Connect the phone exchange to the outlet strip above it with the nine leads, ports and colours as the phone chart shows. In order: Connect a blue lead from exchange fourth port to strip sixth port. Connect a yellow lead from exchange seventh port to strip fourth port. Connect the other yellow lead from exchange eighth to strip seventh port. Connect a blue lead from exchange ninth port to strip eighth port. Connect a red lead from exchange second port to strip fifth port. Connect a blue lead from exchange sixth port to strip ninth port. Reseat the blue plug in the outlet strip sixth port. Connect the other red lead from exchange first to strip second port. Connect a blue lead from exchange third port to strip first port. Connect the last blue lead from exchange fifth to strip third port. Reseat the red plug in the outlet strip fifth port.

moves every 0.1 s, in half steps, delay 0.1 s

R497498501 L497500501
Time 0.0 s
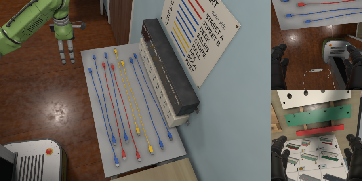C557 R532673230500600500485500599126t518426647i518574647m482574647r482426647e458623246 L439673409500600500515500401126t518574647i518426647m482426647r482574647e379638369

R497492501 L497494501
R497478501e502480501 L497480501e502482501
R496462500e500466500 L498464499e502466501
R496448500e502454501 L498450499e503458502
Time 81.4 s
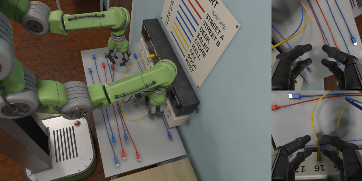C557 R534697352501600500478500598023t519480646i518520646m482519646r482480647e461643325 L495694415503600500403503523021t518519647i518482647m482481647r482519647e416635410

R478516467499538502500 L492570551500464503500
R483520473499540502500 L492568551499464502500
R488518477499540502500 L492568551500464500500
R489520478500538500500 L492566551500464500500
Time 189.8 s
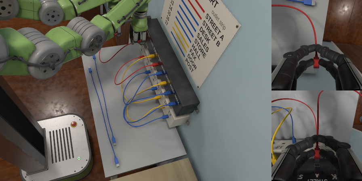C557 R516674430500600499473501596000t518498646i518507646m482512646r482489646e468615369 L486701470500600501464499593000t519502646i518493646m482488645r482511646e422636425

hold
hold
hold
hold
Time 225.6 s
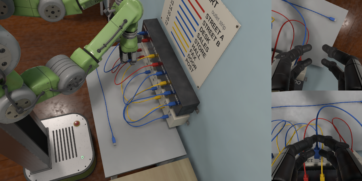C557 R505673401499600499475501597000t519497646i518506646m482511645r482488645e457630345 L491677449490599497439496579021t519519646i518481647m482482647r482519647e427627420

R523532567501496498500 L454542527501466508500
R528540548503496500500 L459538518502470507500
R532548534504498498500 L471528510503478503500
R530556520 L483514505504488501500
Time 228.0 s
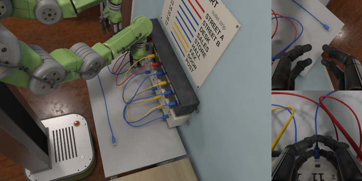C557 R518703416500600500473500596000t519497646i518506647m482511645r482488645e468632358 L482686454486599496423492563021t519519646i518481646m482482647r482519647e423630420

R500496497
R504496501
R509496502
R509496502
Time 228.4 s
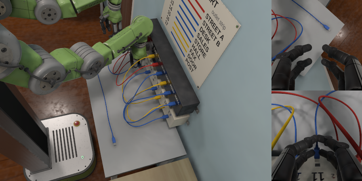C557 R519703417500600500473500596000t519497646i518506647m482511645r482488645e469631358 L482686454486599496423492563021t519519646i518481646m482482647r482519647e423630420

R509498502
R510498503
R508498499
R507498498
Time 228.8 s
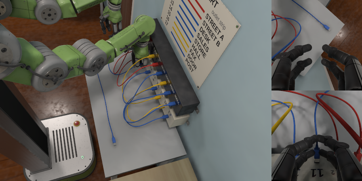C557 R521703417500600500473500596000t519497646i518506647m482511645r482488645e470629360 L482686454486599496423492563021t519519646i518481646m482482647r482519647e423630420

R506496499
R507494501
R509494502
R512494502
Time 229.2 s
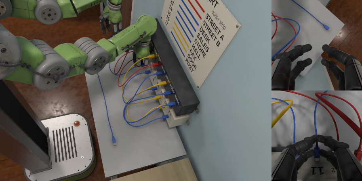C557 R522702418499600500473500596000t519497646i518506646m482511645r482488645e472628361 L482685454486599496423492563021t519519646i518481646m482482647r482519647e423630420

R513496500
R512496502
R512496502
R513496500
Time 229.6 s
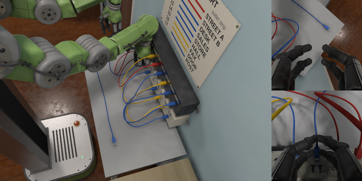C557 R523702418499600499473500596000t519497646i518506646m482511645r482488645e473626362 L482685454486599496423492563021t519519646i518481646m482482647r482519647e423630420

R514496501
R516496503
R516494503
R519494502
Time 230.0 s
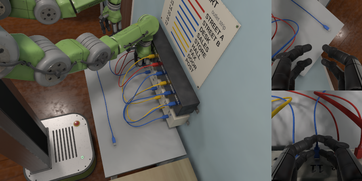C557 R524702418499600499473500596000t519497646i518506647m482511645r482488645e474625362 L482685454487599496423492563021t519519646i518481646m482482647r482519647e423630420

R514496501
R514494501
R516494503
R517496504
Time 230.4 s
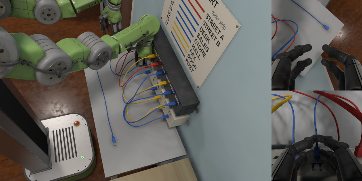C557 R525702418499600499473500596000t519497646i518505646m482511645r482488645e475625363 L482685454487599496423492563021t519519646i518481646m482482647r482519647e423630420

R520496504
R522494505 L503502500
R525494505
R503502500500500500500
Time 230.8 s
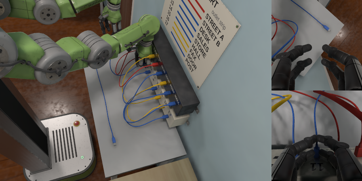C557 R525703419499600499473500596000t519497646i518505646m482511645r482488645e475624363 L481685454487599496423492563021t519519646i518481646m482482647r482519647e423630420

hold
hold
L500498497
hold
